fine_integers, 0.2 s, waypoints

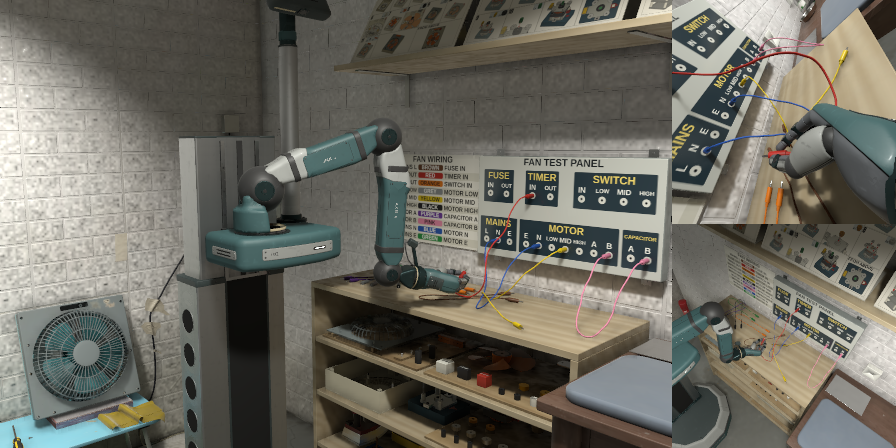R 259 528 80, -20 98 -2, 92 18 -36, 1, tips 16 35 124, 16 58 124, 7 45 64. Base. Camera 1320 -799 457, -77 63 -14, 64 77 -1
25860,52812,7963,-12544,-10675,-7714,134,1608,3493,12358,1619,5768,12447,683,4486,6375,0,0,0

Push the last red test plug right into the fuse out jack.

26051,53001,10030,-12166,-8956,-7440,0,1631,3870,12237,1668,5395,12326,676,4470,6325,1,0,1
